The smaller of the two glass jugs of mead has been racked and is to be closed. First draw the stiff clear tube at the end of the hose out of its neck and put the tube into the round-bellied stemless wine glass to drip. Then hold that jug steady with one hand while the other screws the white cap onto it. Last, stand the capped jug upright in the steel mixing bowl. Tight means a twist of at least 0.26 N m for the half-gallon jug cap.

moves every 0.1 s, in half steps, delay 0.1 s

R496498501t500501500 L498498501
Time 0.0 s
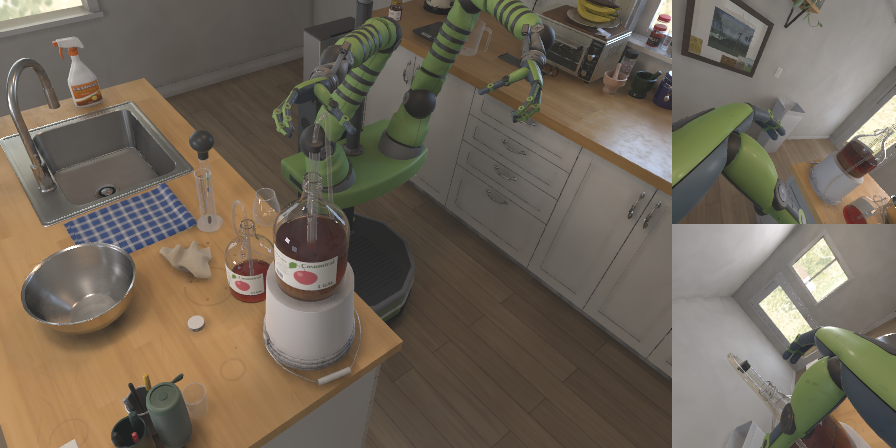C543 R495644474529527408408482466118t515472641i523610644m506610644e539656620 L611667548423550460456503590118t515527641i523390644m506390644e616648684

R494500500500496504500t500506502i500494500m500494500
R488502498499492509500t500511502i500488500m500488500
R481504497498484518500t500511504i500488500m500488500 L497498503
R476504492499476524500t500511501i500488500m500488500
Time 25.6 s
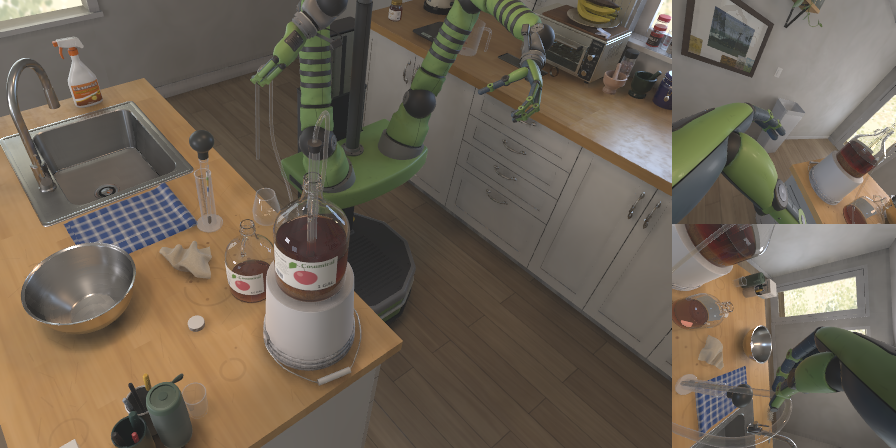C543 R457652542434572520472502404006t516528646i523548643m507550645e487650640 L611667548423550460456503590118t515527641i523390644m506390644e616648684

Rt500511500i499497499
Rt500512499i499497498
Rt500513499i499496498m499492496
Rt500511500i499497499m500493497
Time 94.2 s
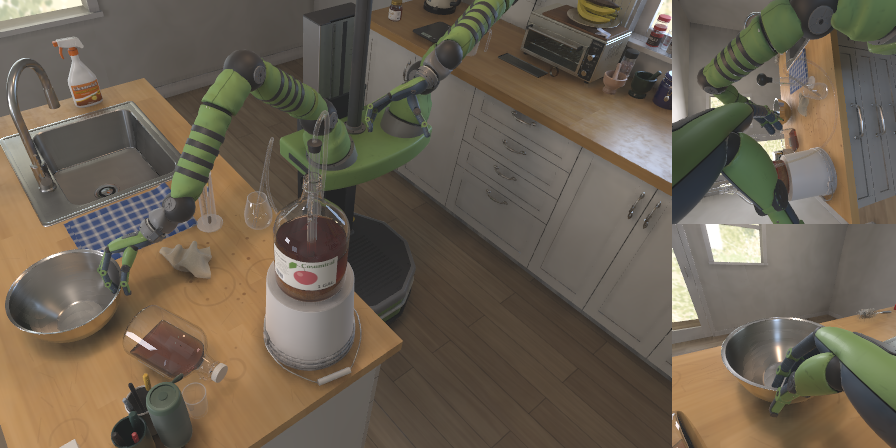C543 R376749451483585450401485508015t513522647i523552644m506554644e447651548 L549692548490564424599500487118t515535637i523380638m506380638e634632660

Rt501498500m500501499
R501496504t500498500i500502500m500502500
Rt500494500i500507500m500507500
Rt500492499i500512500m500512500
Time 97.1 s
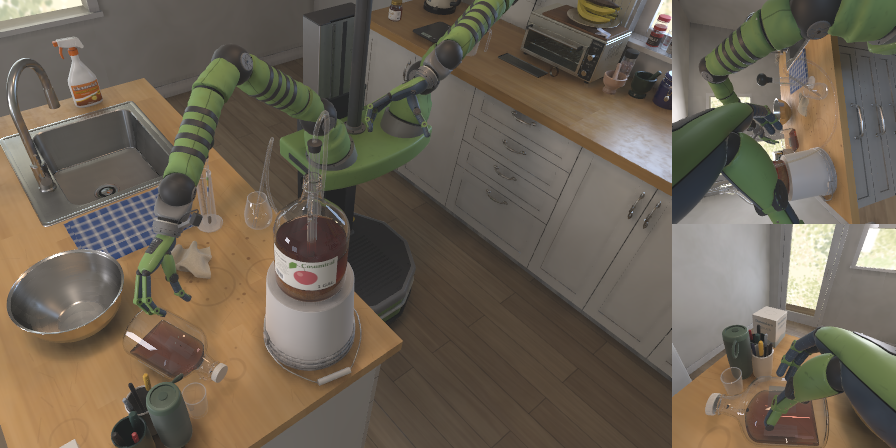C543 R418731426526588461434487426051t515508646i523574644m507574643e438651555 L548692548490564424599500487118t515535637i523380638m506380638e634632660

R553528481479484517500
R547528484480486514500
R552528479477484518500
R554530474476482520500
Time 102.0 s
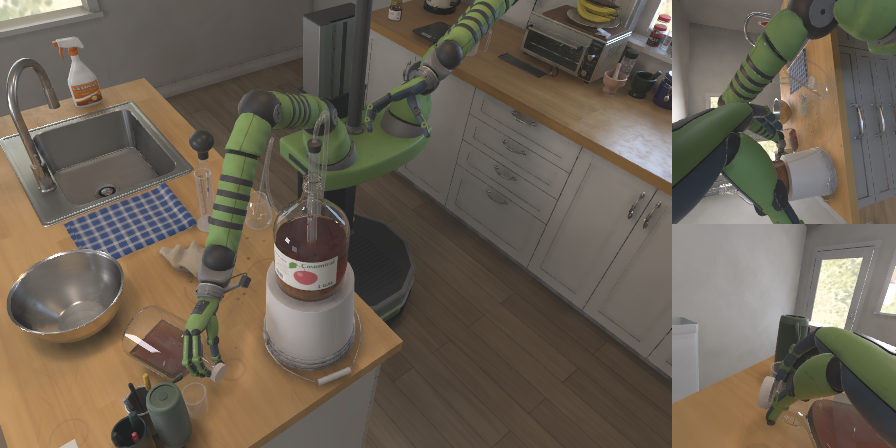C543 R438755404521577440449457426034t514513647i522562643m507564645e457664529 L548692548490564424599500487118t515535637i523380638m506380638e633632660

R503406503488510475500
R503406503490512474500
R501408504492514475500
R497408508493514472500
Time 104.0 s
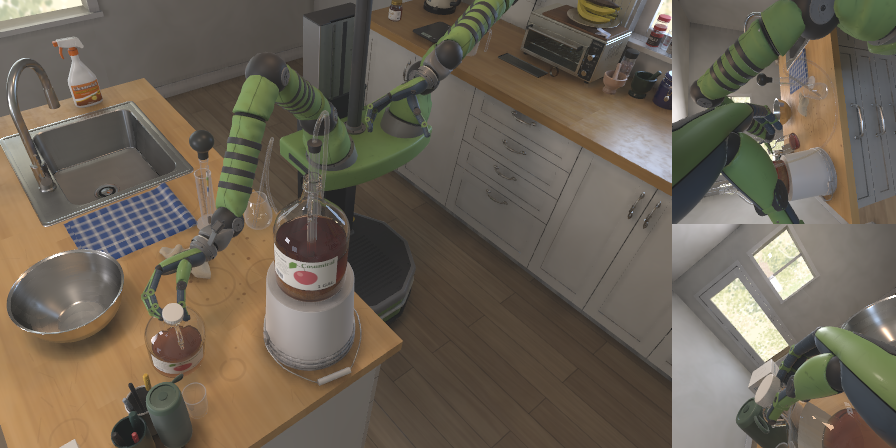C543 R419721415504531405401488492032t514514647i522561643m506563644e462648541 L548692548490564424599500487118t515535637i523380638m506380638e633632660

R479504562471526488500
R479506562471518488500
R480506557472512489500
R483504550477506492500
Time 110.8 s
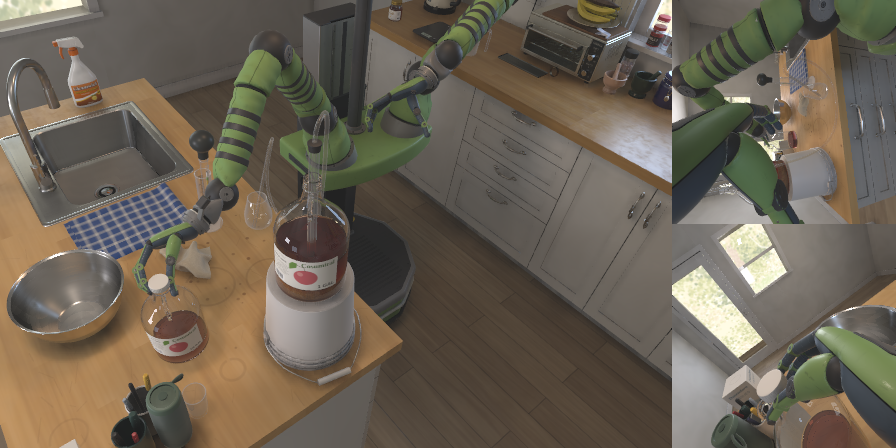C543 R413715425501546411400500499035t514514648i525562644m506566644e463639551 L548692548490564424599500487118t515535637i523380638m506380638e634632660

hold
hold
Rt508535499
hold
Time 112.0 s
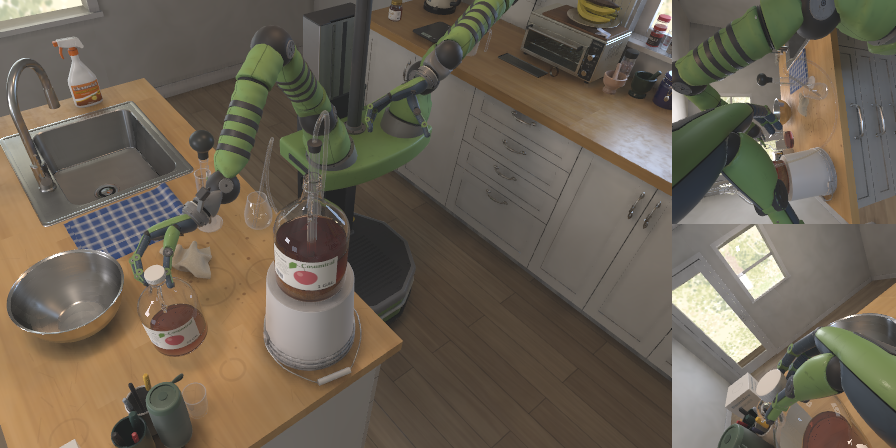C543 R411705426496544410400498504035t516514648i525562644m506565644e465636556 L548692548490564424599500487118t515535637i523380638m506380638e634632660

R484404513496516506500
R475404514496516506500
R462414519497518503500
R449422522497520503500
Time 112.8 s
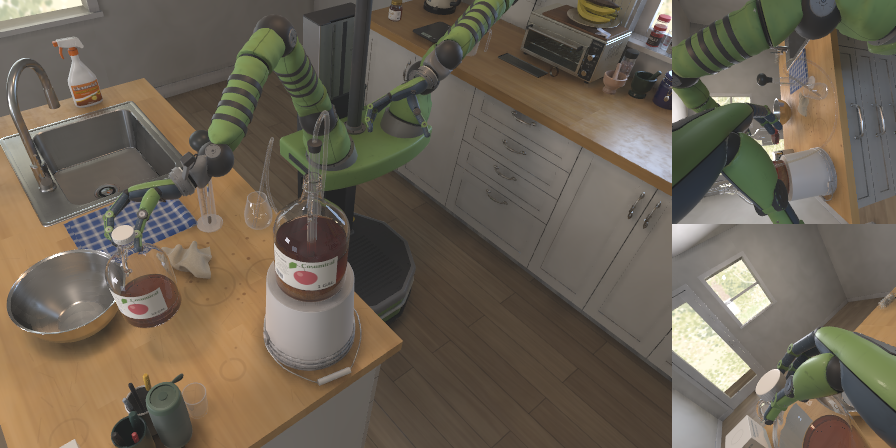C543 R399684430477541412403494522035t517513647i525562644m506565644e465634560 L548692548490564424599500487118t515535637i523380638m506380638e634632660

R411488535498522501500
R411490535500520500500t504534499i494472487
R409490536500520500500
R409492536500520500500
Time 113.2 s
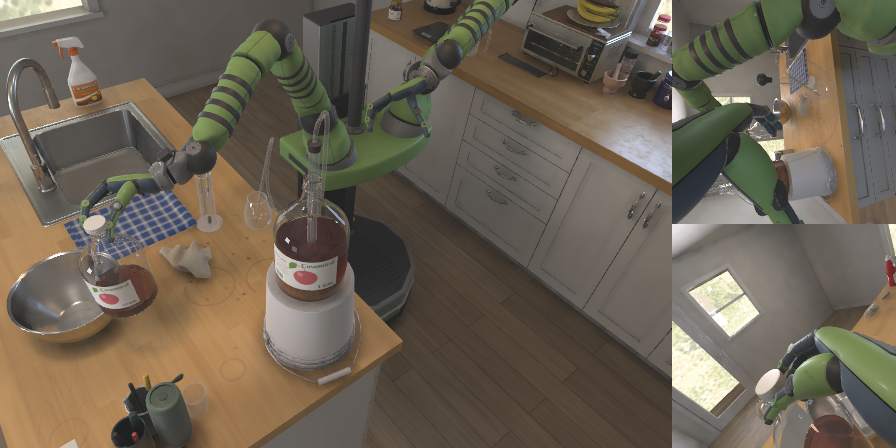C543 R382683436466541415406493535035t516513647i522562644m506565644e463636557 L548692548490564424599500487118t515535637i523380638m506380638e634632660

R409492536500520500500i499473488
R409492536498522501500
R409492536500522500500
R411496535500520500500
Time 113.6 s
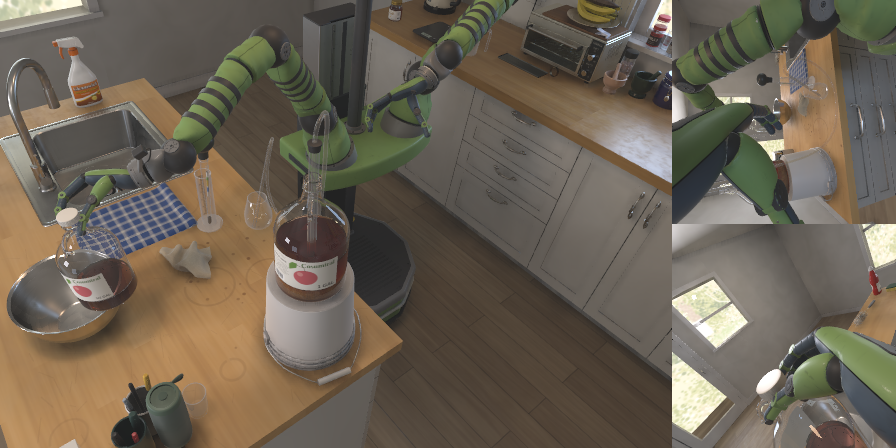C543 R369683440458541419410493543035t517513647i523562645m506564644e462638554 L548692548490564424599500487118t515535637i523380638m506380638e634632660

R416506533500516500500
R423520533500514500500
R434538530
R446552526
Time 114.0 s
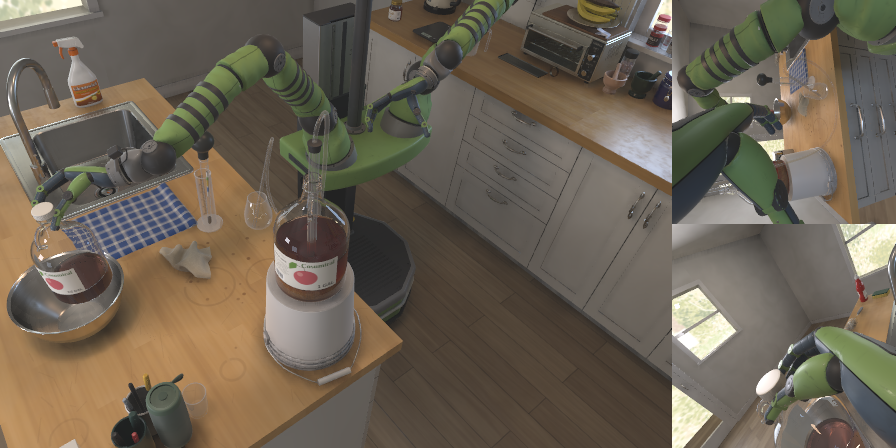C543 R354685445450541424415493552035t516513647i524562645m506565644e458643549 L548692548490564424599500487118t515535637i523380638m506380638e634632660

R461560520
R474564515
R484566513
R493568509
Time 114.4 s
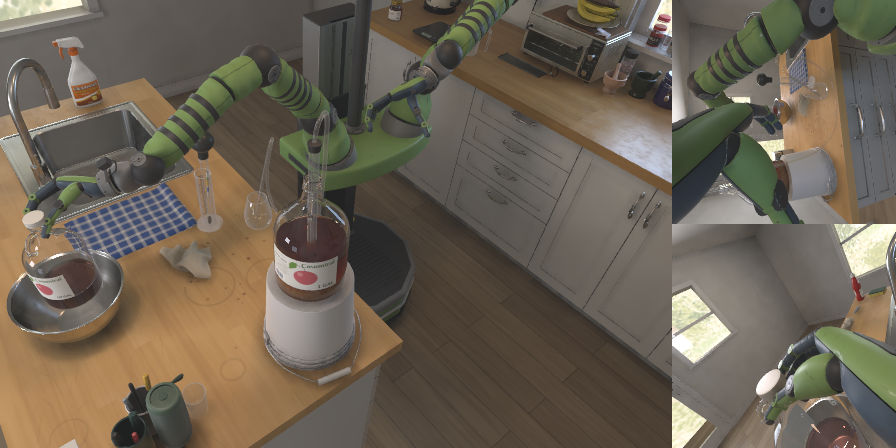C543 R347695447449541425416493554035t516513647i524562645m506565644e456648545 L548692548490564424599500487118t515535637i523380638m506380638e634632660

R498568507
R502566506
R502556506
R502544506
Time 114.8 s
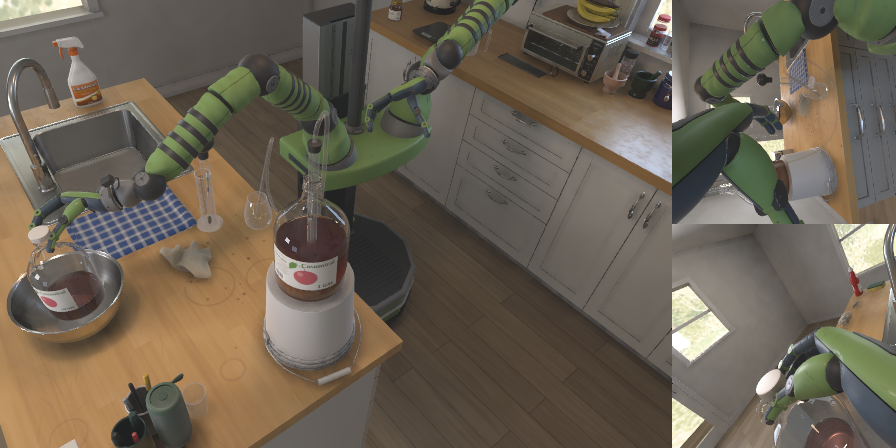C543 R346707448449541425416493553035t516513647i524562645m506565644e456651541 L548692548490564424599500487118t515535637i523380638m506380638e634632660

R500526506
hold
hold
Rt504533499m500487495
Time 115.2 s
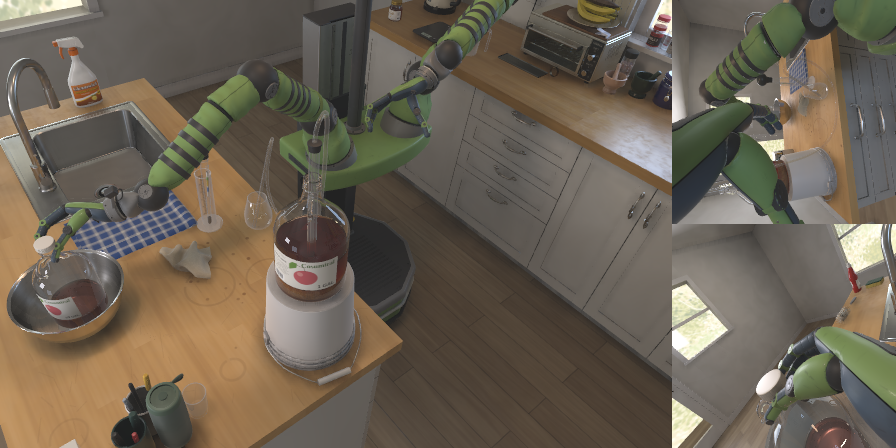C543 R346713448448541425416493554035t516513647i524562645m506565644e456653539 L548692548490564424599500487118t515535637i523380638m506380638e634632660

hold
hold
hold
hold
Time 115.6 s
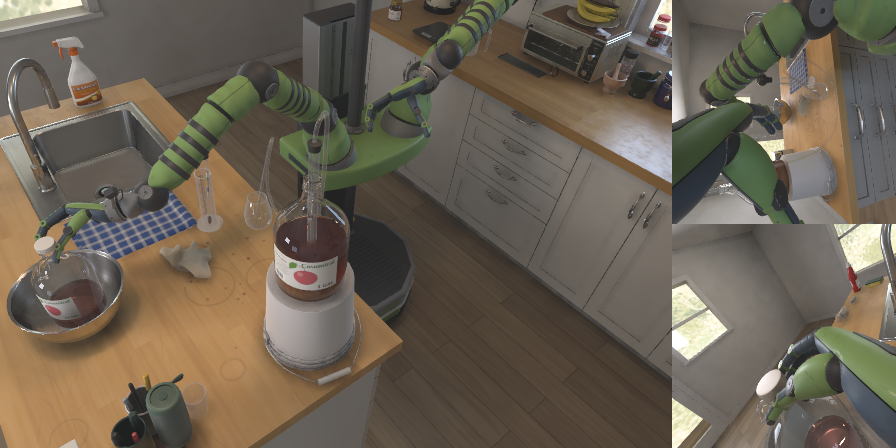C543 R346713448449541425416493554035t514513647i524562645m507565644e456653539 L548692548490564424599500487118t515535637i523380638m506380638e634632660

hold
hold
R501504504496500501500t507533500i495473488
R501518502494500502500
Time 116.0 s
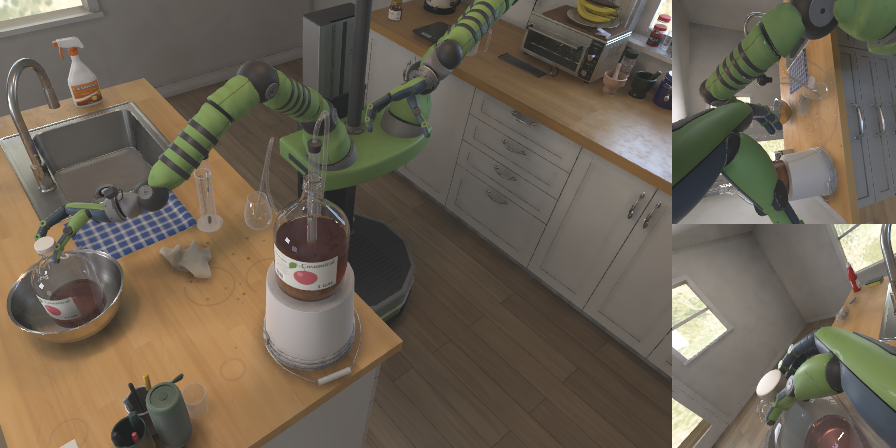C543 R346713448449541425416493554035t515513647i524562645m507565644e456653539 L548692548490564424599500487118t515535637i523380638m506380638e634632660

R503526501
R503524501497500503500
R501518504
R500514504
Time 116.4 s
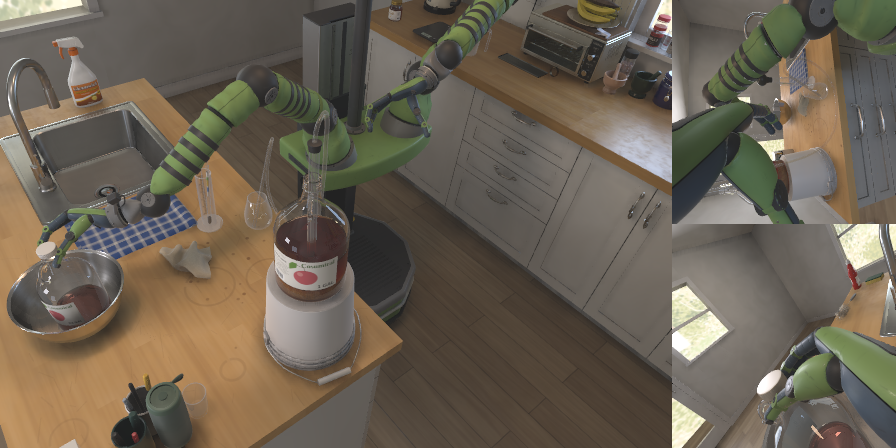C543 R346717447448539424416493554034t516514648i520562645m507564644e455656537 L548692548490564424599500487118t515535637i523380638m506380638e634632660

R500512506
R502512506
hold
Rt505533499i499474489m499488496
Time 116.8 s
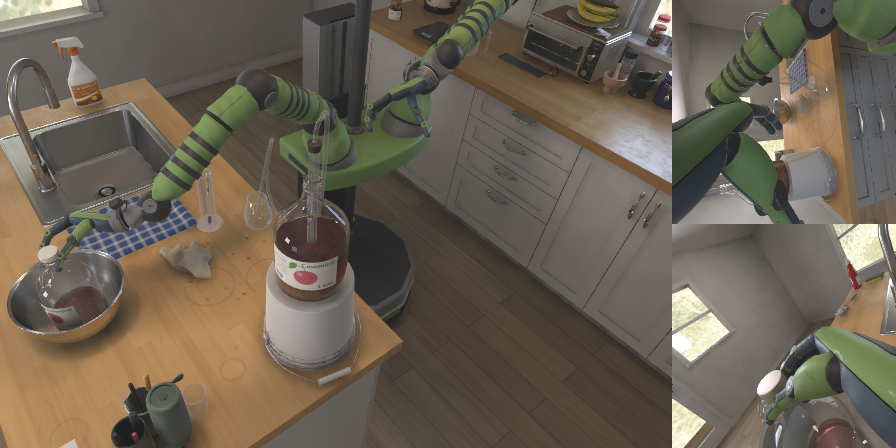C543 R346720447447538424416492554034t515514648i520562645m507564644e455657536 L548692548490564424599500487118t515535637i523380638m506380638e634632660

hold
hold
hold
hold
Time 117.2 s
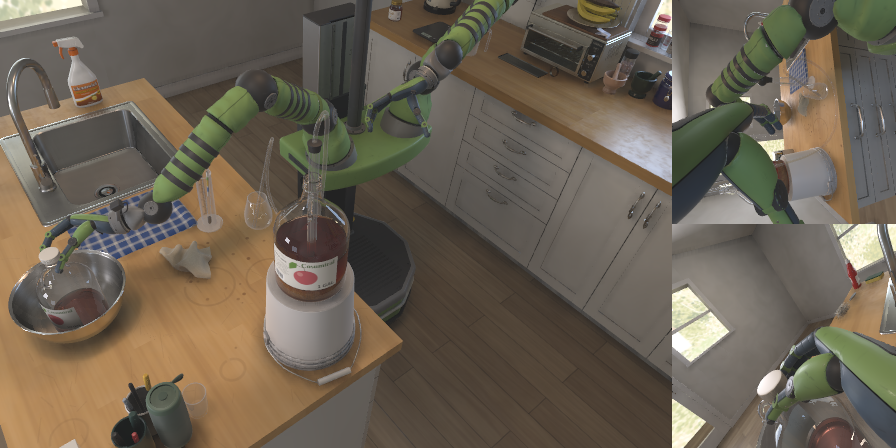C543 R346721447447538424416492554034t515514648i521562645m506565644e455657536 L548692548490564424599500487118t515535637i523380638m506380638e634632660

R503496503
R503502501t504524500i499479492m500490497
Rt501508501i500493498m500497499
R503502501t500499500i500501500m500501500
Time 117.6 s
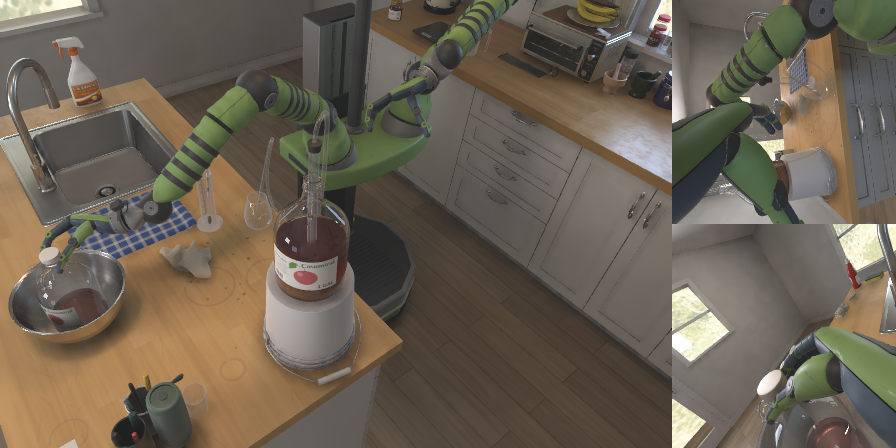C543 R346721447447538424416492554035t515514648i521562645m506565644e455658535 L548692548490564424599500487118t515535637i523380638m506380638e634632660

Rt500499500i499501500
Rt500499500i499501500m500501500
Rt500498500i499501500m500501500
Rt500494499i500506499m500506499
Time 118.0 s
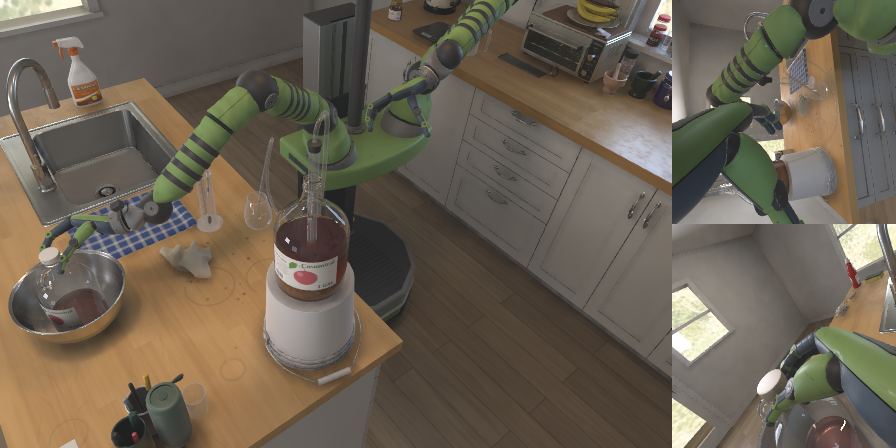C543 R346721447448538424416492554040t514511648i521565646m506568645e455658535 L549692548490564424599500487118t515535637i523380638m506380638e634632660

Rt500486497i501517498m500515499
Rt501488497i502516498m500514499
Rt501494498i502508499m500507499
R500494506t500501500m499500500
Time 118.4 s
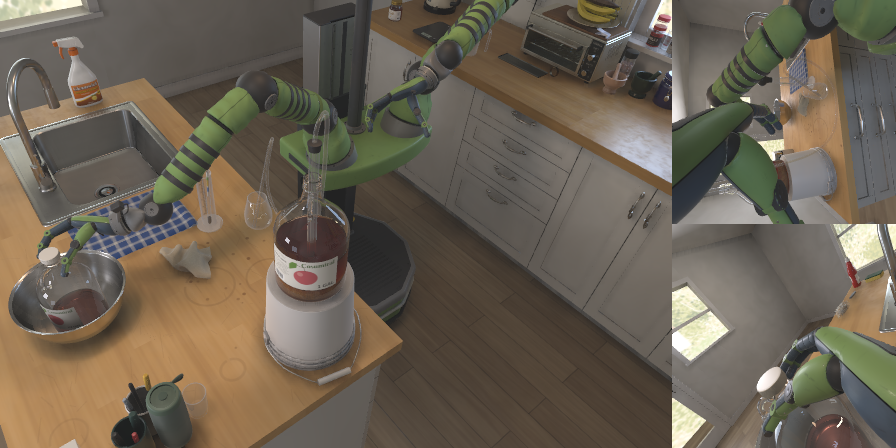C543 R347721447448538424416492554068t515499645i522582644m506582644e455658535 L549692548490564424599500487118t515535637i523380638m506380638e634632660

R509490518t500503500i501498500m500498500
R522482534
R535472551
R544462562
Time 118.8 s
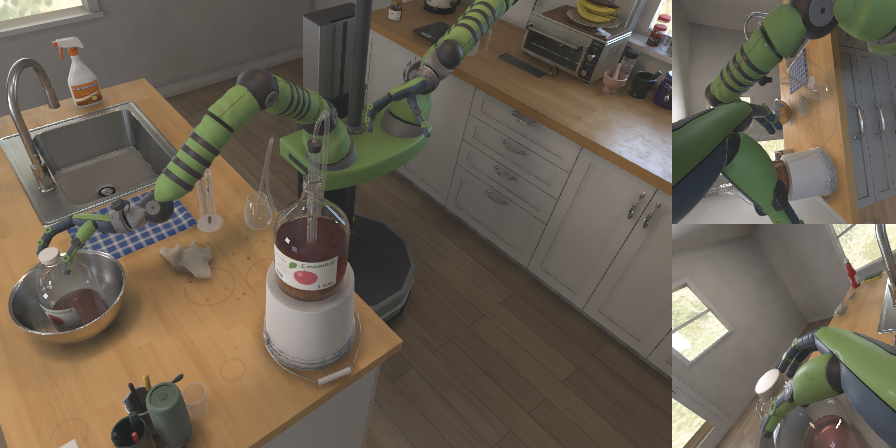C543 R348720449448538424416492554064t515502645i523580644m506581643e456654538 L548692548490564424599500487118t515535637i523380638m506380638e634632660

R552452561
R556442555t500497499i500503500m500502500
R558430539t500491498i500508500m500508500
R555426526t500487497i500512500m500512500
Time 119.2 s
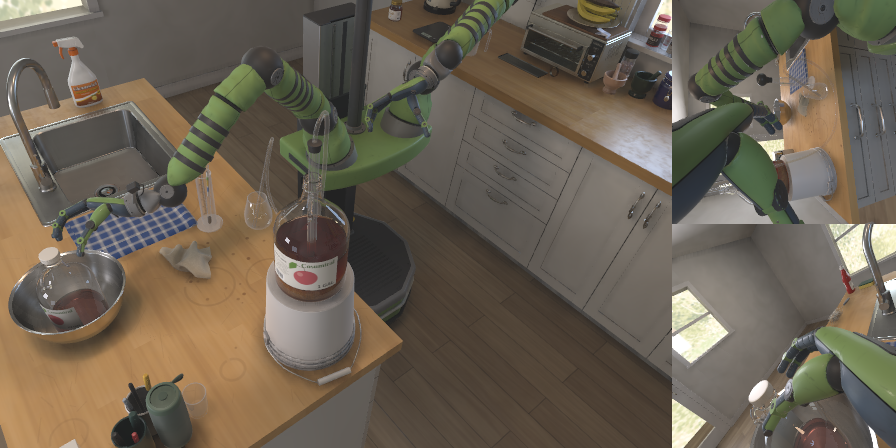C543 R356713458448538424416492554066t515501645i523582644m506582643e459643549 L548692548490564424599500487118t515535637i523380638m506380638e634632660

R546434512t500489498
R536448505i500505500
R522466502
hold
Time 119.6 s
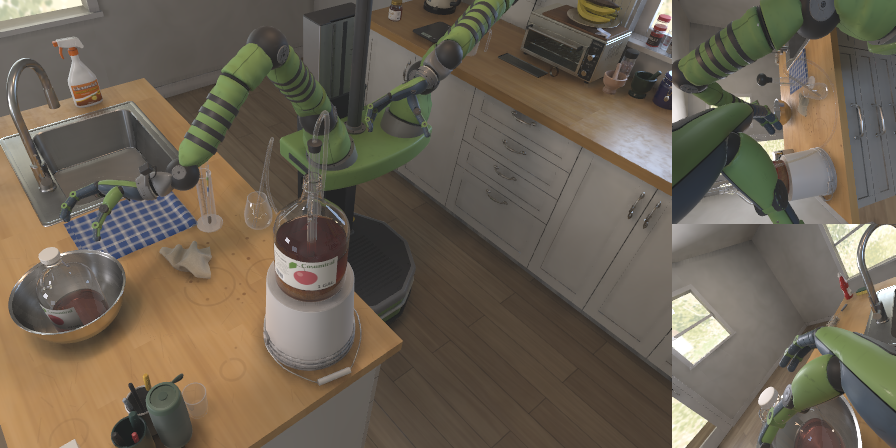C543 R363703460448538424416492554089t515489643i523593644m506593643e461637556 L549692548490564424599500487118t515535637i523380638m506380638e633632659

hold
R501494504
hold
hold
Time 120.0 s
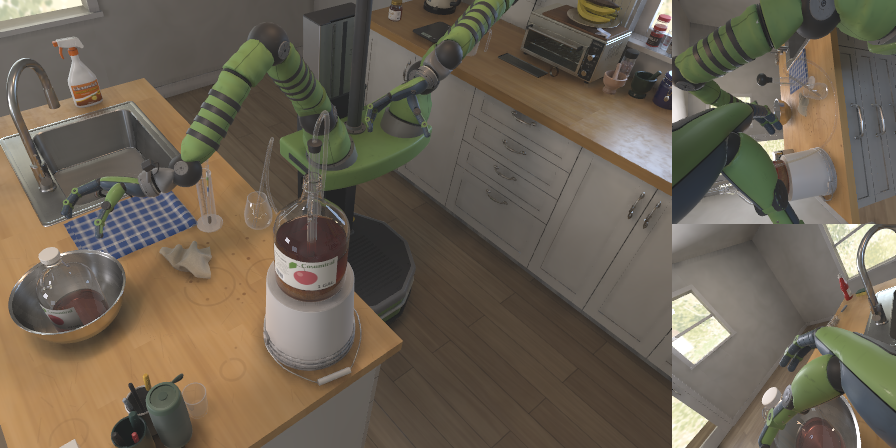C543 R364702460448538424416492554089t515489643i523593644m506593643e461637556 L548692548490564424599500487118t515535637i523380638m506380638e634632659

hold
hold
hold
hold
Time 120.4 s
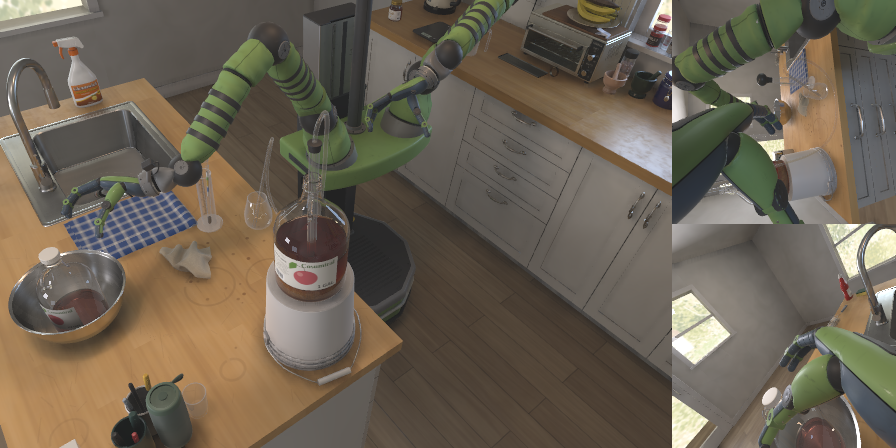C543 R364702460448538424416492554089t515489643i523593644m506593643e461637556 L548692548490564424599500487118t515535637i523380638m506380638e634632660

hold
hold
hold
hold
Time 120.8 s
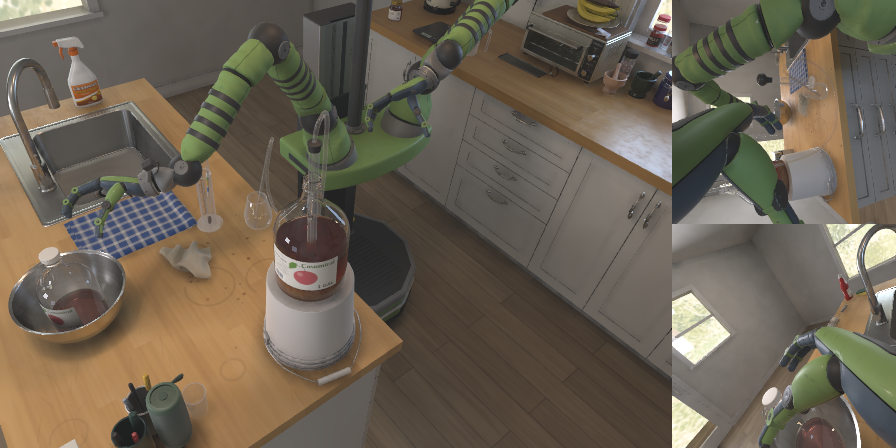C543 R364702460448538424416492554089t515489643i523593644m506593643e461637556 L548692548490564424599500487118t515535637i523380638m506380638e634632660

done
